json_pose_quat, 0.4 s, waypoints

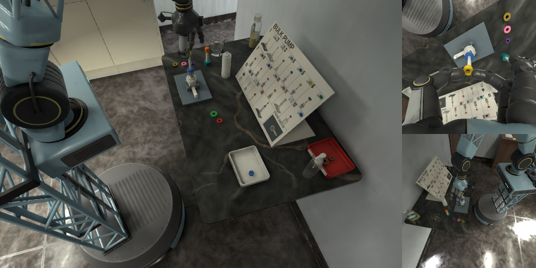R 570 150 952, 0 -1 -100, 73 68 -1, 13, tips 0 -21 158, 30 95 176, 0 15 160, -30 95 176. Camera 202 -561 1551, 27 48 -83, 84 -54 -4
{"arm": {"position": [0.570, 0.150, 0.952], "rotation": [0.001, 0.399, 0.917, -0.005], "gripper": 0.013, "thumb": [0.000, -0.021, 0.158], "index": [0.030, 0.095, 0.176], "middle": [0.000, 0.015, 0.160], "ring": [-0.030, 0.095, 0.176]}}

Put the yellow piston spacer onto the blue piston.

{"arm": {"position": [0.569, 0.153, 0.943], "rotation": [-0.002, 0.394, 0.919, -0.004], "gripper": 0.000, "thumb": [0.000, -0.017, 0.156], "middle": [0.000, 0.010, 0.158]}}
